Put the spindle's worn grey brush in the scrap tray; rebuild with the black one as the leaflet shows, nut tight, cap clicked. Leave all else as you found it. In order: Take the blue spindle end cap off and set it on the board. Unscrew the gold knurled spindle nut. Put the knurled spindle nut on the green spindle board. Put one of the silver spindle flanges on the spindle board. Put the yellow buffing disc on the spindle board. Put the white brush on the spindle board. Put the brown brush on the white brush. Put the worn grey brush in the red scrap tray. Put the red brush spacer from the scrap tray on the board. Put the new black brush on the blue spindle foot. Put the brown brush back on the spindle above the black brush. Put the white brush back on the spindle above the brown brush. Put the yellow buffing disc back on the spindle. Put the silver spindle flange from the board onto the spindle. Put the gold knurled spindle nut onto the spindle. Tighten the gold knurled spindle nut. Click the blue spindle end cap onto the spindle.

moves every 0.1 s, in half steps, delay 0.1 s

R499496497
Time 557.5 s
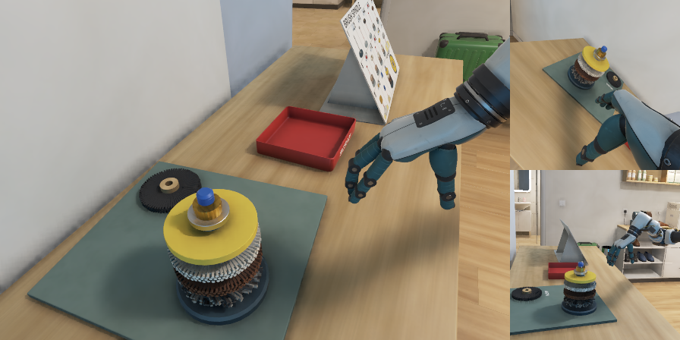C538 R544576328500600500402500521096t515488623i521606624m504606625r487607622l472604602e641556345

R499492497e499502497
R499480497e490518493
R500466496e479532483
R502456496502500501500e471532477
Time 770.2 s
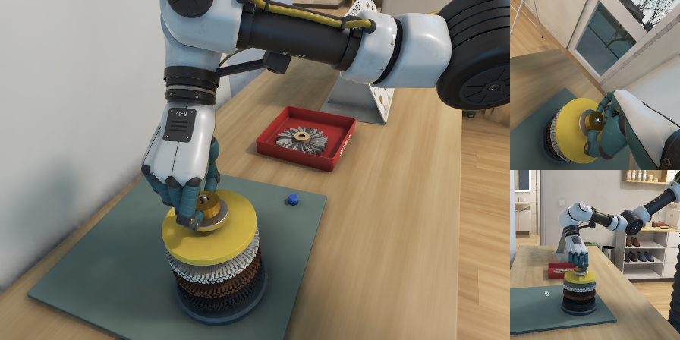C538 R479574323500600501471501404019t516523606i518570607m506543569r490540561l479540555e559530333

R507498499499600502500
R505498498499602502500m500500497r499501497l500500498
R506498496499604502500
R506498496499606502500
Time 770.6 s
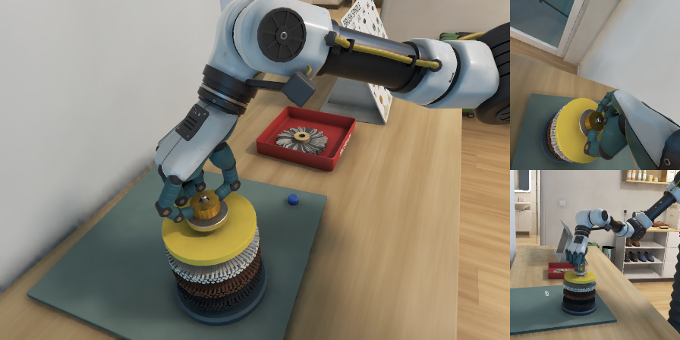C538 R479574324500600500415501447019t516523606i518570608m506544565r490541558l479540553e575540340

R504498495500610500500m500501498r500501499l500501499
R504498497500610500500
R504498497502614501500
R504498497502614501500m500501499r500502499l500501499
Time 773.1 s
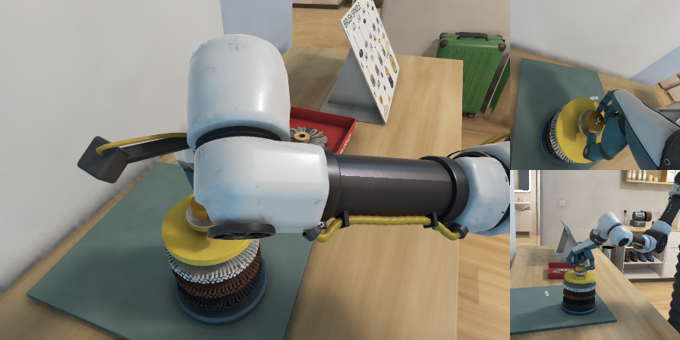C538 R480574324501600500444500583027t516518607i516576608m506544568r490541559l478541554e569547304

R499496497500384500500m500500505r500500503l501498504
R499496497499386502500r500500502
R501498498497388501500r500500502l501499503
R501496498498390499500r500500502
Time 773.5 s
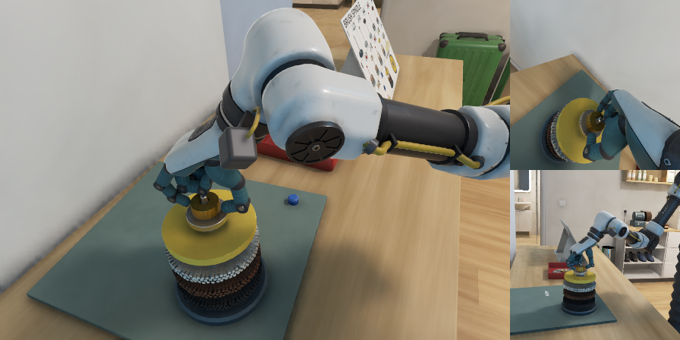C538 R480574324500600501401500515027t516518607i516576608m506543574r490541564l479539558e579551322

R499494497498392499500r500500502
R499496497496396498500
R499496497496398498500
R500496496498398499500
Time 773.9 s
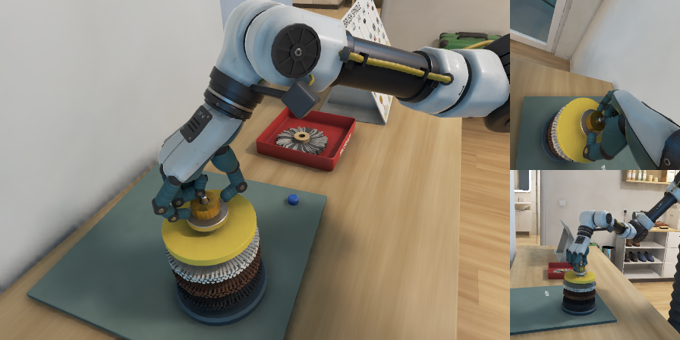C538 R479574324500600501418501443027t516518607i516576608m506543574r490541566l479539559e577542339

R500496496498398499500
R501496498498402499500
R502494496498416499500m500501501
R502494496500436500500
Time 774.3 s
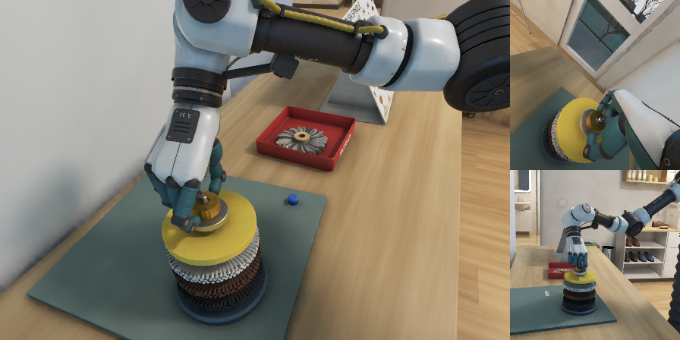C538 R479574323500600500475500403027t516518607i516576608m506543574r490541566l479539559e562532335

R504494497500446500500
R505494498500450500500
R505494498500454500500m500499500
R505494498502472501500
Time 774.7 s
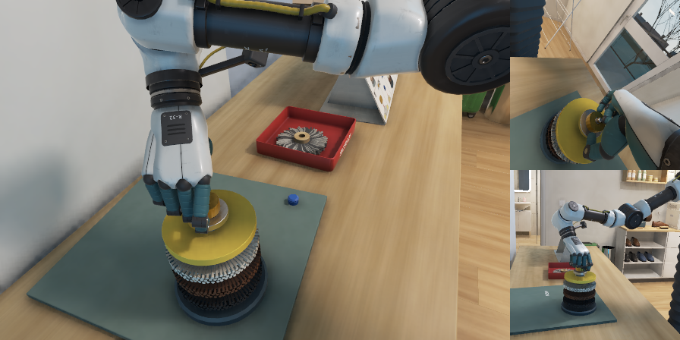C538 R479574323500600500514500401027t516518607i516576608m506544575r490541566l479539559e549521326

hold
hold
hold
hold
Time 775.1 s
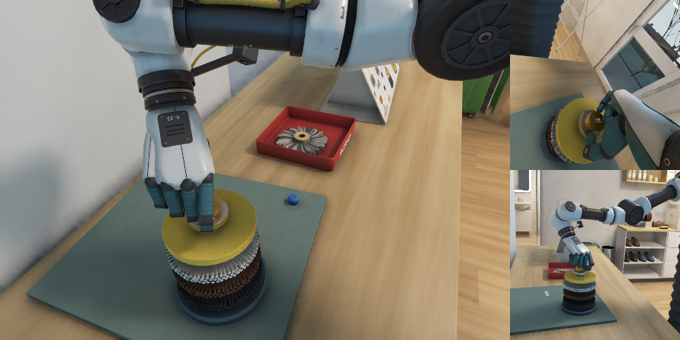C538 R479574323500600500522500402027t516518607i516576608m506543575r490541566l479539559e545516323

R504496497t501505500i501495500
hold
R504496497500502500500i501495500
Rt500501500i500495500
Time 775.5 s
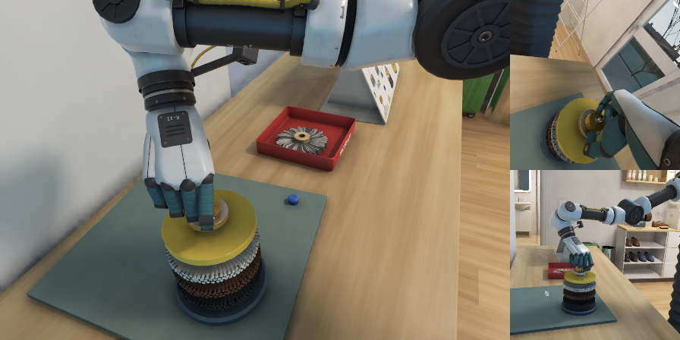C538 R479574323500600500522500402021t517521607i517572608m506543575r490541566l479539559e545516323

Rt500499499i500498499m500500499
R505496498500502500500t499502499i500495498m500500497r500500498l500500499
R504496500500520500500t500507498i501492497r500500497l500500497
R504496500500538500500t500508498i501492497m500500497l501500497
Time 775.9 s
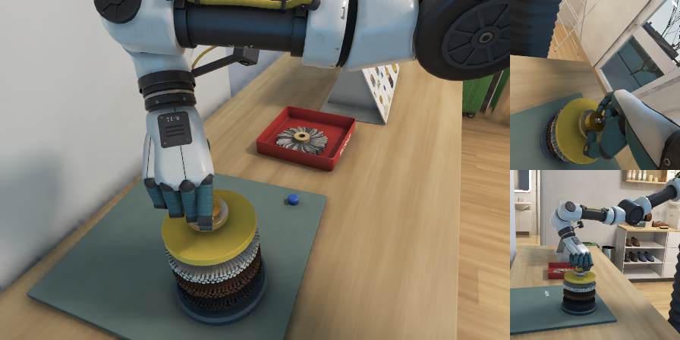C538 R479574323500600500519500402020t516521606i517570607m506543573r490541565l479539559e545516323

R504496500500548500500t501510498i502490497m500500497r500500497
R504496500500550500500m500500497r500500497l501501498
R504496500500562500500m500500497l500500498
R504496500500580500500t502509497m500500497r500500497l500500498
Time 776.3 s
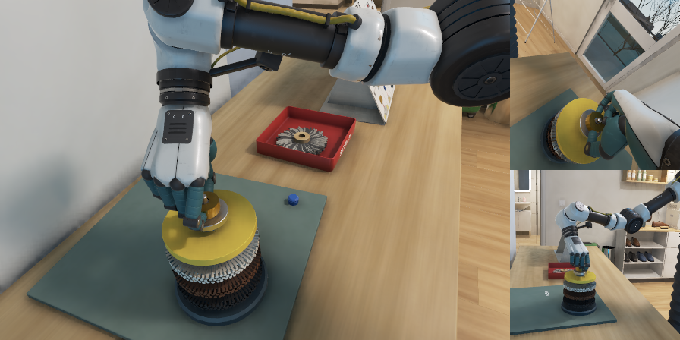C538 R479574323500600501485501401019t515522607i518569608m506543569r490541561l479540556e555527331

R504496500499596502500m500500497l500500498
R504496500499602502500m500500497r500501497l500501498
R505496498499602502500
R505498498499604502500t502509497m500501497r499501498l500501498
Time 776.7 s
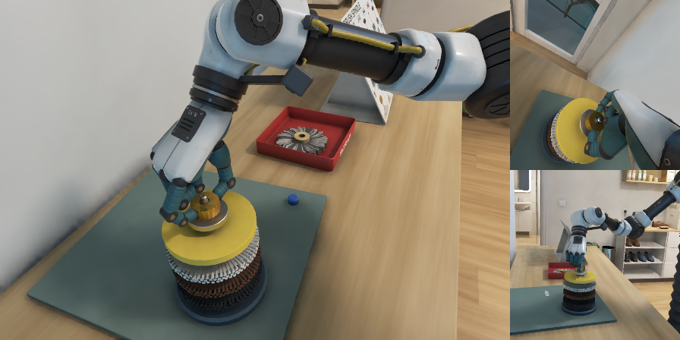C538 R479574324501600500427501431019t516523607i518570608m506543566r491541558l479540553e571537340

R505498498499606502500
R505498498502608501500
R505498498502610501500m500501499r500501499l500501499
R505498498502612501500
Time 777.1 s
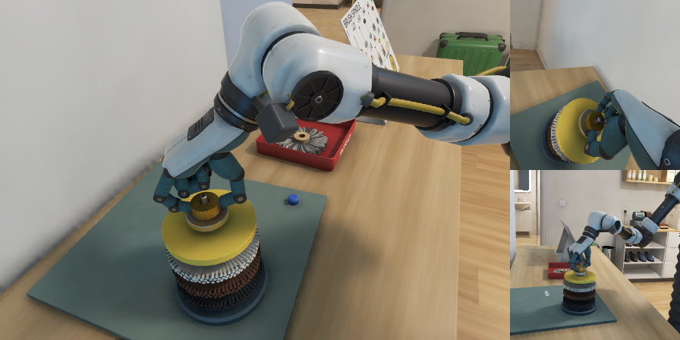C538 R479574324500600500400500500019t516523607i518570608m506544563r490541557l478541551e580547332

R504498497500616500500
R504498497501618498500
R504498495503618499500
R504498495503618499500
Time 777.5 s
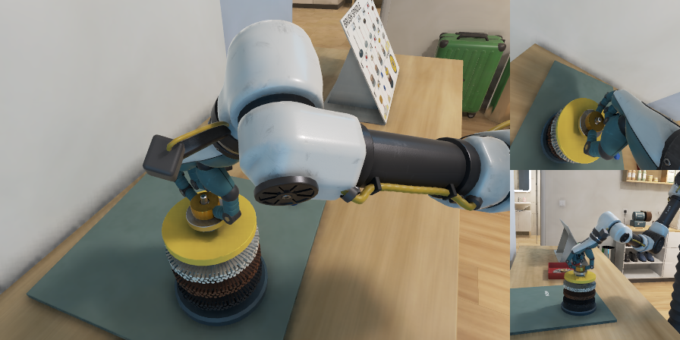C538 R480574324500600499431501573020t517523607i518570608m506545563r490542556l478542551e575551312

R504498497503618499500
R504496497501614498500
R502496496501608498500
R504496497503592499500
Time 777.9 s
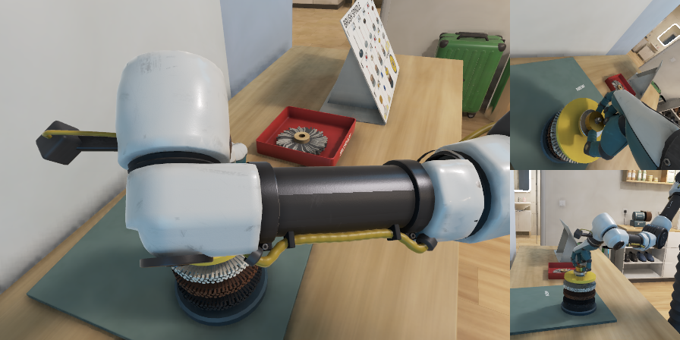C538 R480574323500600499506501600020t516523607i518570608m506545563r490542556l478542551e561540299

R504496497503554499500
R504496500501520498500
R504496500
hold
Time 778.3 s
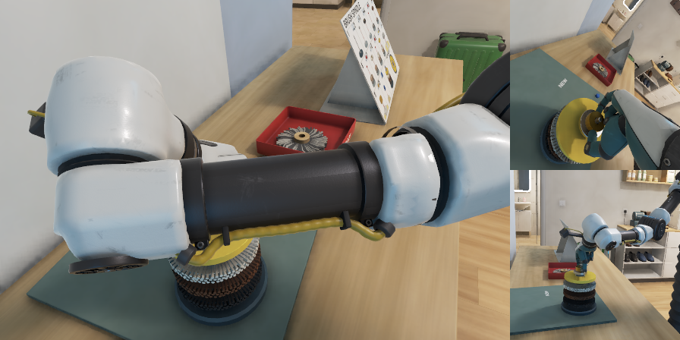C538 R480574323500600500538500592020t516523607i518570608m506545563r490542556l478542551e551530296

Rt503508497i501491496r500501500
R503496499500500500500t501504499i500496499
Rt500499500i500501500r500499500
Rt499497500i500503500r500499500
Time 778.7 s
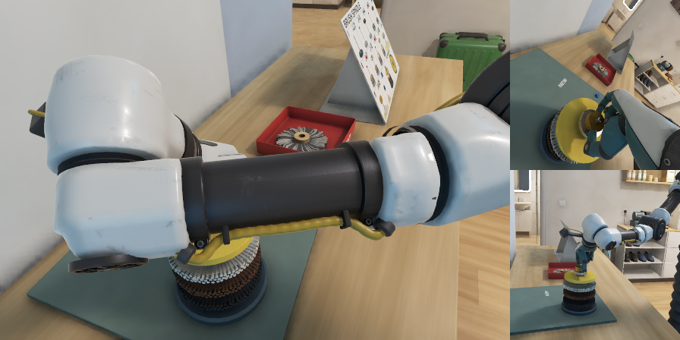C538 R480574323500600500538500592020t517522607i517570608m506545563r490543556l478542551e551530296

R503496499500498500500t499495500i500504500
R503496499500470500500t497495500i499506500m500499504r500499502l500499501
R503498499500432500500t500497500m500499506r500499506l501498505
R503498499500404500500t500500499i499502499m500500506r500499506l500499504
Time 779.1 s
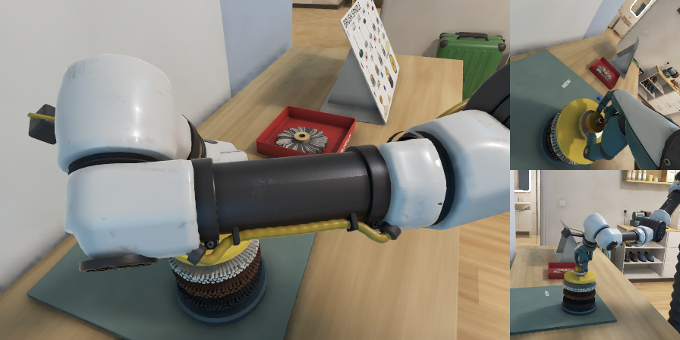C538 R480574323500600500525500597028t515517607i517575608m506544565r490541557l478541551e553532296

R503496499500392500500m500500506l500499503
R502494501500384500500t501501500m500500505r500500502l500500502
R502496501500384500500m500499504r500500502
R500496500499384502500m500499503r500500502l500500502
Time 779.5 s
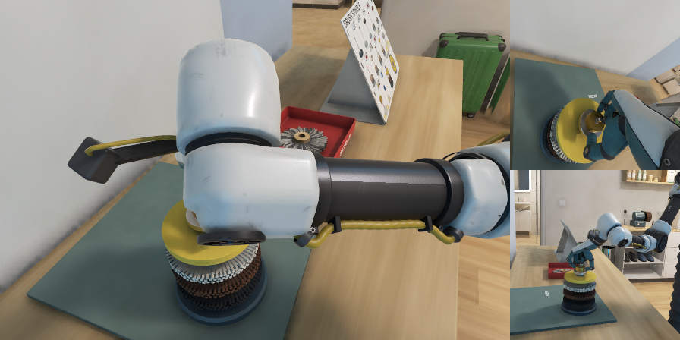C538 R480574324501600500449501586027t516518606i516576607m506544572r490541563l478540556e568547303

R500498500499384502500r500500502
R499496497499384502500m500500501r500500502l500500502
R499496497500386500500
R500496496498388499500
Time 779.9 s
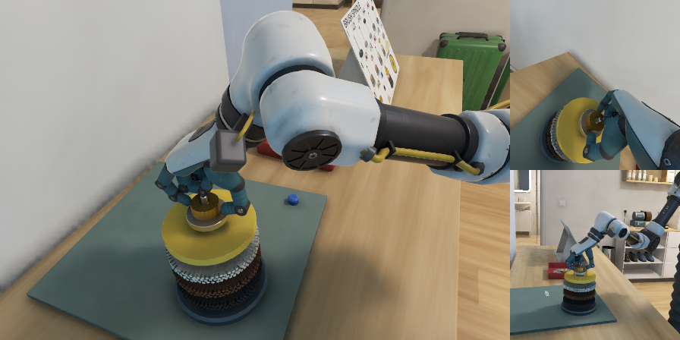C538 R480574324500600501402500521027t516518607i516576607m506543574r490540565l478540558e579551321

R502496496497392501500l501500501
R501496498496394500500
R499496497496398498500
R499496497498400499500l500499501
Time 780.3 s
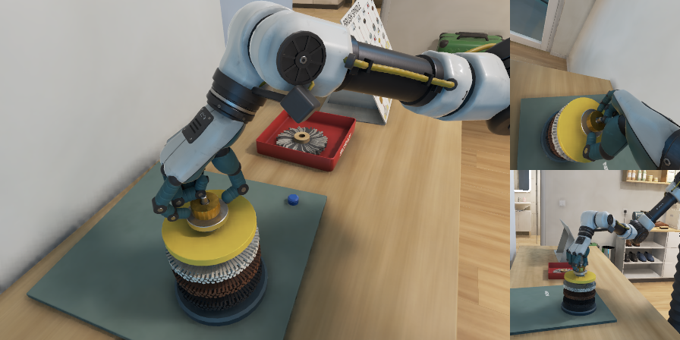C538 R480574324500600501415501447027t516518607i516576607m506543574r490541566l479540559e578543338

R500496496498400499500
R501496498498400499500
R502494496498408499500
R502494496500430500500
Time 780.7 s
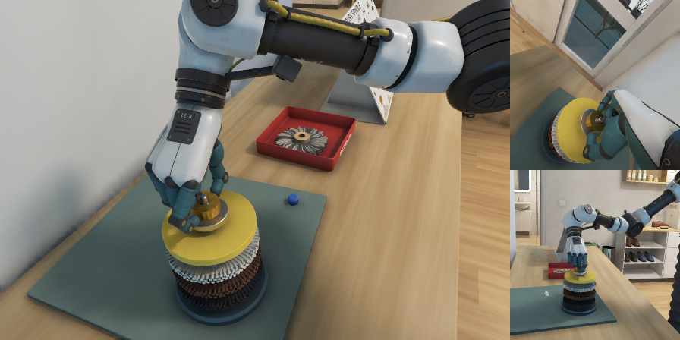C538 R479574323500600500470500404027t516518607i516576607m506543574r490540566l479539560e563533336

R504494497500444500500
R505496498500450500500
R505494498502452501500
R504494497502466501500
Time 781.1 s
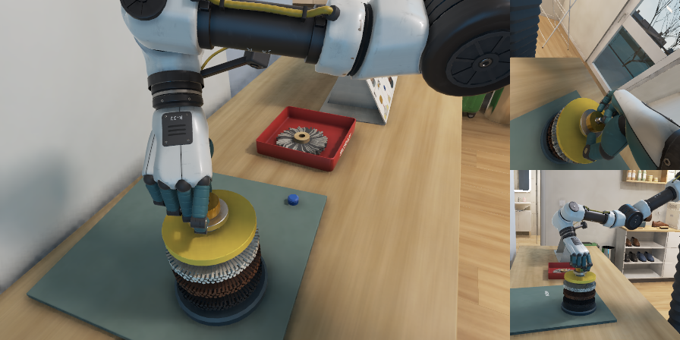C538 R479574323500600500511500401027t516518607i516576607m506543574r490540566l479539560e550522327

hold
R505496498
R507496499500500500500
hold
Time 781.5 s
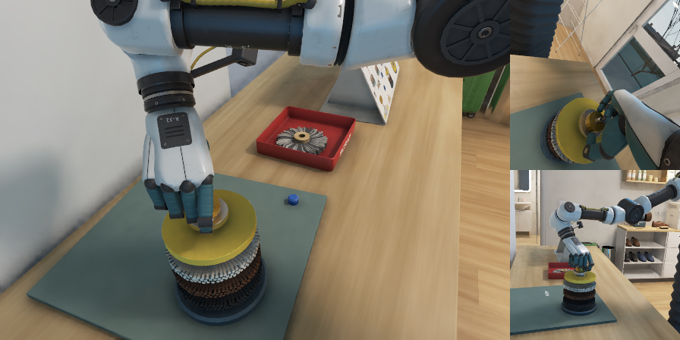C538 R479574323500600500522500402027t516518607i516576607m506543574r490540566l479539560e545515322

hold
Rt500505499i500495500
hold
R504494497i501495500
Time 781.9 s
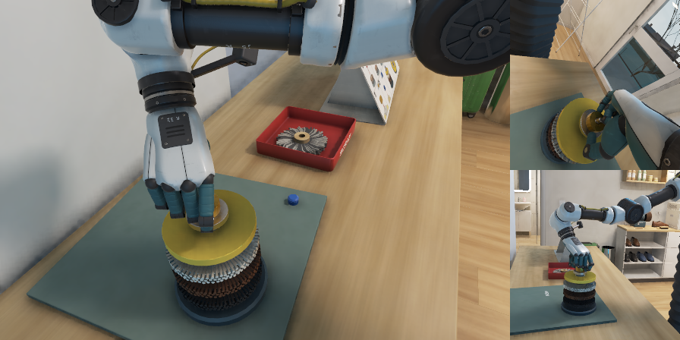C538 R479574323500600500522500402024t516520606i516574607m506543574r490540566l479539560e544515323

Rt500499500i500495500
Ri500498499
R505496498502506501500t500503499i501496498m500500498r500500498l500501498
R504496500502522501500t500508498i501493497m500500497r500500497l501500497
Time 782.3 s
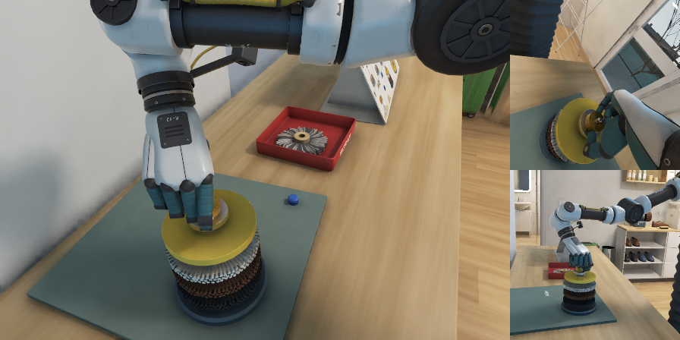C538 R479574323500600500522500402022t516520606i517570607m506543574r490540566l479539560e544514322

R504496500499538502500i501492497m500500497l501501497
R506494501499548502500t501509498i501491497m500500497r500500497l501501497
R504494500500550500500m500500497r500500497
R504496500500560500500i501490497m500500497l500500498
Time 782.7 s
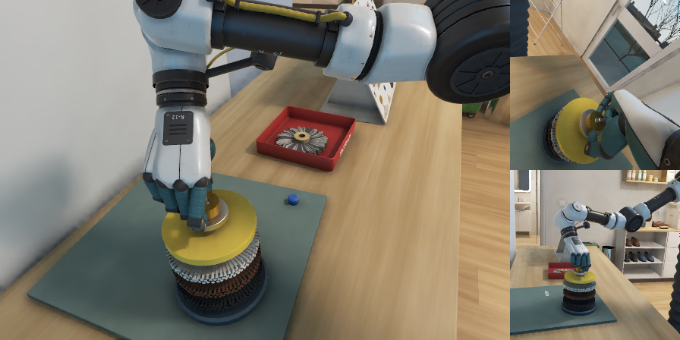C538 R479574323500600501495501400019t515523606i517570607m506544570r490541562l479540556e553525329

R504496500499580502500m500500497r500500497l500500498
R504496500499594502500m500500497l500500498
R504496500497602501500
R504496500499602502500t502508497m500500497r499501498l500501498
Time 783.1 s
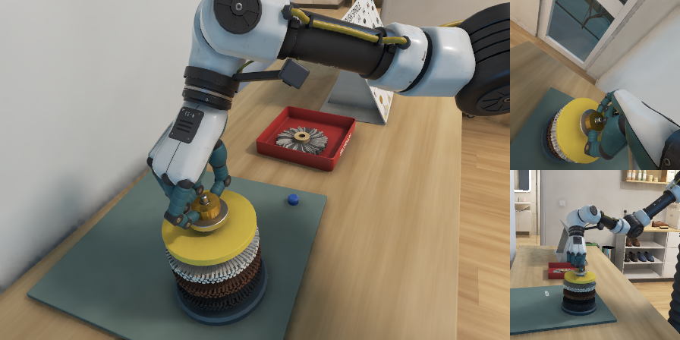C538 R479574323500600501441501419019t515523607i517570608m506544567r491540559l479540554e568535339

R505496498499602502500
R504496497500604500500
R504496497500608500500m500501498r500501499l500501499
R505496498502610501500
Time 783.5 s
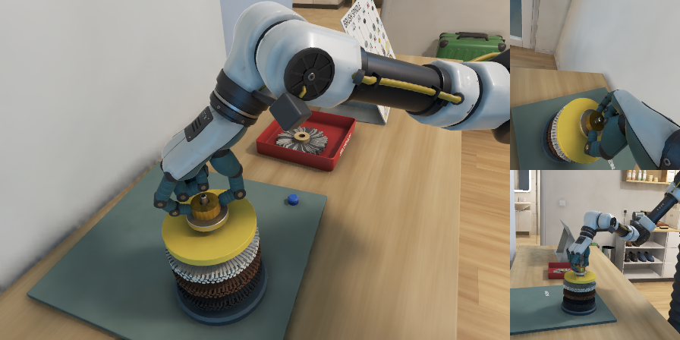C538 R479574324501600499402501481019t516523606i517570608m506544564r490541557l478541552e579545336

R505496498502612501500
R504496497502616501500r500501499
R504496497503616499500
R504496497503616499500
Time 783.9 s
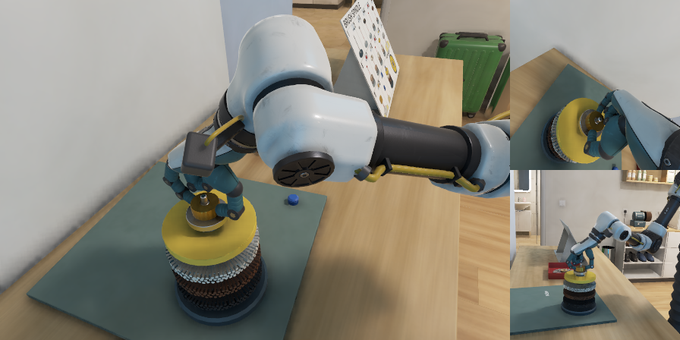C538 R480574324500600499418500558019t516523606i517570608m506545563r490542556l478542551e578551316

R504496497503618499500
R504496497503618499500
R504496497501614498500
R504496497501608498500
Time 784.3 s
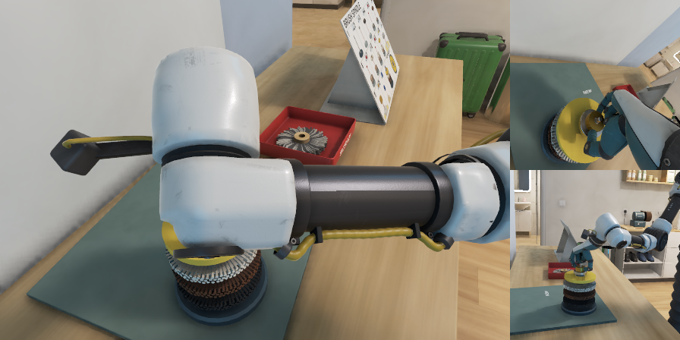C538 R480574323499600499487501599019t517523606i517570608m506545563r490543556l478542551e565544301

R504494497501592498500
R503494499503554499500
R504494500501520498500
hold
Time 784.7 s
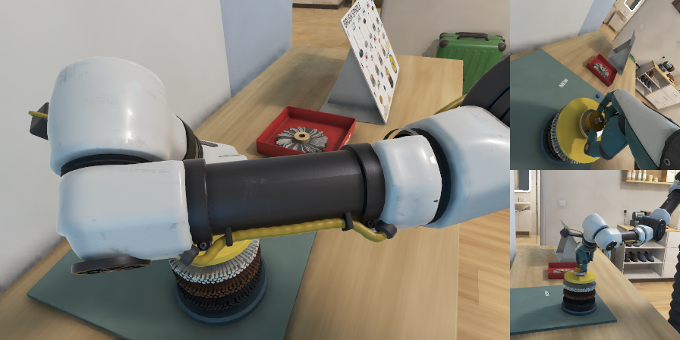C538 R480574323500600500538500592019t516523606i517570608m506545563r490543556l478542551e551530296

hold
Ri501491497
R503496499502498501500t501504499i501496499
Rt500499500i500501500
R503496499500492500500t500497500i500503500
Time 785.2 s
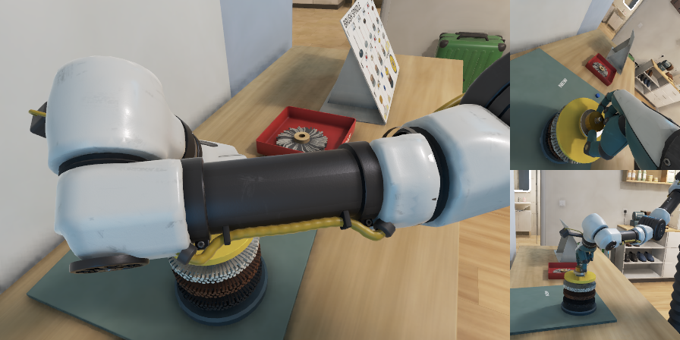C538 R480574323499600500538500592020t517523607i517570608m506545563r490543556l478542551e551530296

R502496501500460500500t498495500i499504499
R502496501500422500500i499504500
R504496500500398500500t500497500
R504496500500390500500t501500500i500502500m500499504r500498502l500499501
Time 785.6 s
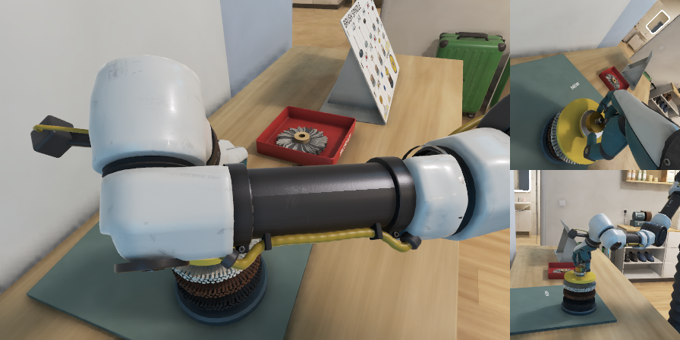C538 R480574323500600500502500600027t515518607i516574608m506545563r490543556l478542551e557537297

R503496499502384501500m500499506r500498506l501498505
R500496500502384501500m500500507r500500505l500499503
R500496500500382500500m500500506r500500503l501499505
R498496499500386500500m500500505r500500502l500499504
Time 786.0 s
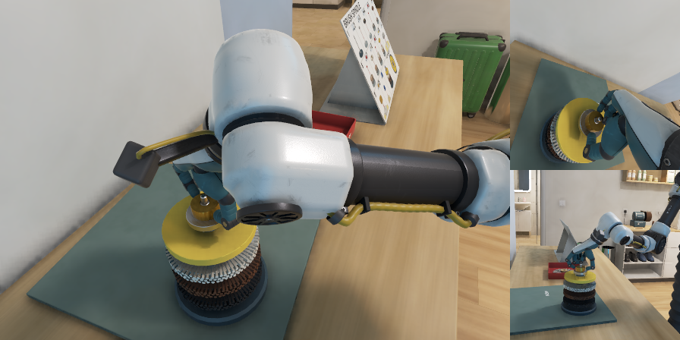C538 R480574324500600500428500569027t516518607i516576608m506544569r490541561l478540555e573550308

R499496497500386500500m500500504r500500502
R500496496497386501500r500500502
R502496496497388501500m500500501r500500502l501500501
R501496498498392499500r500500502
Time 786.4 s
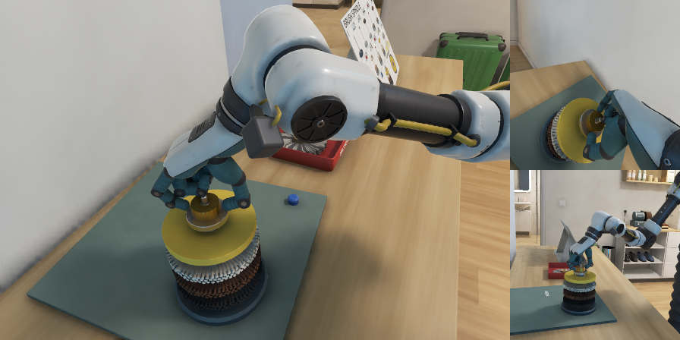C538 R480574323500600501400500495027t516518607i516576608m506544574r490541563l478539559e580549327

R501498498498396499500
R499496497498396499500r500499501
R500496496498400499500r500499501
R500496496498400499500m500500501
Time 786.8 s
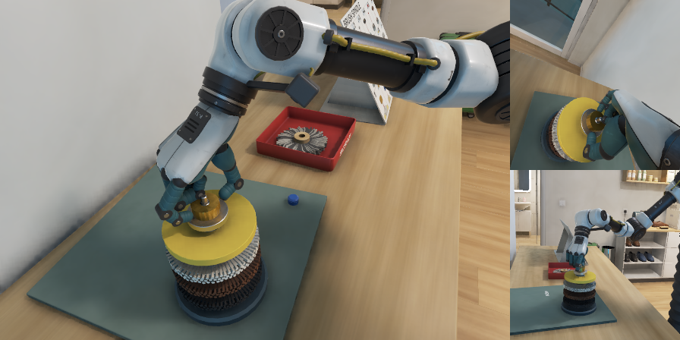C538 R479574324500600501430501428027t516518607i516576608m506544574r490540565l479539559e575540340

R501496498498400499500
R502496496498414499500
R503494495500434500500
R504494497502448501500
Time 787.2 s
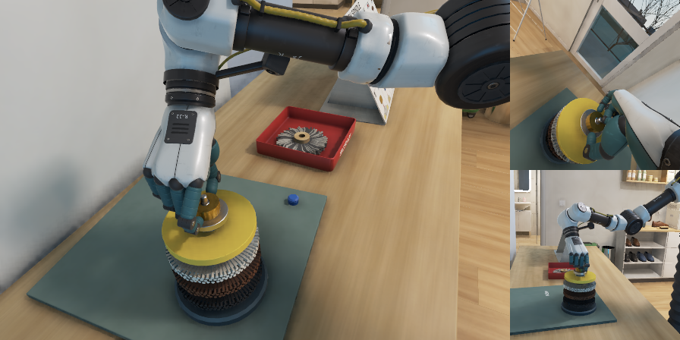C538 R479574323500600500487500401027t516518607i516576608m506544575r490540566l479539559e558529333

R504494500502450501500
R505496498500456500500
R504494497500472500500
hold
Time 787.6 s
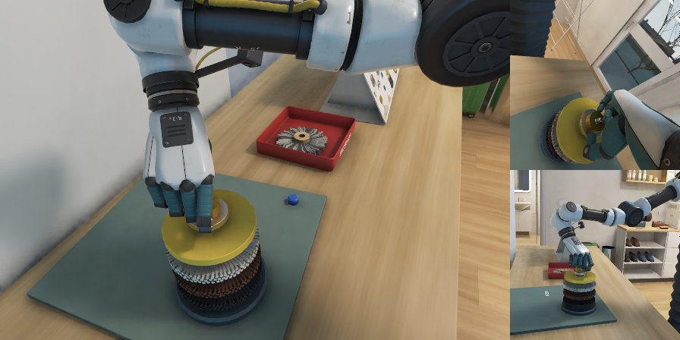C538 R479574323500600499520499402027t516518607i516576608m506544575r490540566l479539559e547518324

hold
R507496499
hold
Rt501505500i501495500
